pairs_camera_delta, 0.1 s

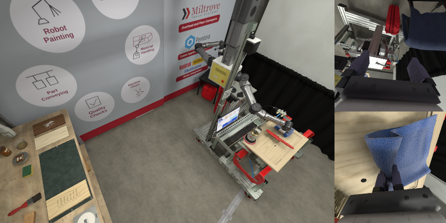R 1235 212 1719, 30 43 85, 74 -66 7, 13. L 802 -818 2348, 21 81 54, 76 -48 43, 94. Base. Camera 1428, 1 -65 -76

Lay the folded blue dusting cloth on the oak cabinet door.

R: position x=+0 y=+0 z=+0 rotation rx=+0.1 ry=+0.1 rz=-0.1 grip=-6 | L: position x=+0 y=+0 z=+0 | base forward=+0 left=+0 turn_left=+0.0
